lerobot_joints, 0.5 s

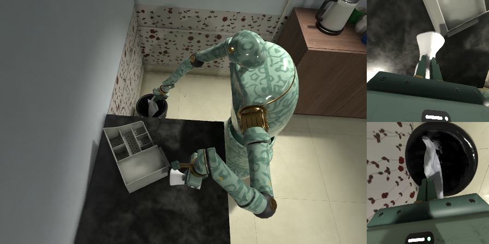R joints 72 20 -118 32 -115 10 -46, 651 -303 354, 48 3 -88, -87 -6 -48, 2. L joints -7 79 65 123 151 -140 71, 428 455 907, 27 -5 -96, -16 -99 0, 10. Torso joints 101. Camera 479 744 1795, -3 -52 -86, -100 -4 6
{"right_j1.pos": 71.7, "right_j2.pos": 20.3, "right_j3.pos": -118.2, "right_j4.pos": 32.0, "right_j5.pos": -115.0, "right_j6.pos": 9.8, "right_j7.pos": -46.3, "right_grip.pos": 1, "left_j1.pos": -6.7, "left_j2.pos": 79.1, "left_j3.pos": 64.7, "left_j4.pos": 123.4, "left_j5.pos": 151.0, "left_j6.pos": -140.3, "left_j7.pos": 71.3, "left_grip.pos": 9, "t1.pos": 100.8}

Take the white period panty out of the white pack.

{"right_j1.pos": 70.6, "right_j2.pos": 18.1, "right_j3.pos": -118.0, "right_j4.pos": 27.0, "right_j5.pos": -99.2, "right_j6.pos": 8.8, "right_j7.pos": -61.5, "right_grip.pos": 45, "left_j1.pos": -6.7, "left_j2.pos": 79.1, "left_j3.pos": 64.7, "left_j4.pos": 123.4, "left_j5.pos": 151.0, "left_j6.pos": -140.3, "left_j7.pos": 71.5, "left_grip.pos": 5, "t1.pos": 100.8}
